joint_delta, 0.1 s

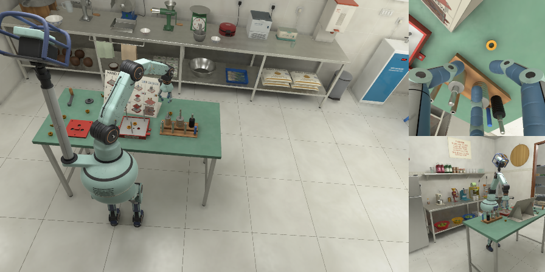R joints 33 35 80 5 59 44, 474 -312 179, -1 1 -100, 18 -98 -1, 41, tips 0 -29 147, 25 14 147, -25 14 147. Torso joints 279. Base. Camera -1055 -401 1437, 68 -11 -73, -3 -99 11

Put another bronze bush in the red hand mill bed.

R512563418499515545501t500500500i500500500m500500500 B500500500
